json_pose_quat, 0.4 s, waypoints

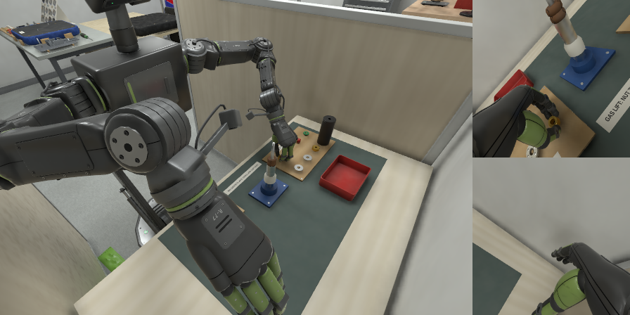R 653 -244 310, 0 0 -100, 100 0 0, 96, tips 15 -12 123, 21 106 124, 4 106 125, -13 107 122, -28 104 102. L 432 262 32, 2 -1 -100, -94 33 -2, 14, tips 15 -32 124, 24 -60 125, 6 -63 125, -10 -42 57, -22 -41 52. Base. Camera 739 -344 645, -49 55 -68, 77 64 -3
{"right": {"position": [0.653, -0.244, 0.310], "rotation": [0.001, -0.707, -0.707, 0.001], "gripper": 0.096, "thumb": [0.015, -0.012, 0.123], "index": [0.021, 0.106, 0.124], "middle": [0.004, 0.106, 0.125], "ring": [-0.013, 0.107, 0.122], "little": [-0.028, 0.104, 0.102]}, "left": {"position": [0.432, 0.262, 0.032], "rotation": [0.006, -0.578, 0.816, -0.010], "gripper": 0.014, "thumb": [0.015, -0.032, 0.124], "index": [0.024, -0.060, 0.125], "middle": [0.006, -0.063, 0.125], "ring": [-0.010, -0.042, 0.057], "little": [-0.022, -0.041, 0.052]}, "base": [0.000, 0.000, 0.000]}

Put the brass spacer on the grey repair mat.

{"left": {"position": [0.432, 0.261, 0.030], "rotation": [0.005, -0.578, 0.816, -0.008], "gripper": 0.001, "thumb": [0.015, -0.034, 0.124], "index": [0.023, -0.058, 0.125], "middle": [0.006, -0.061, 0.125], "ring": [-0.010, -0.041, 0.058]}}
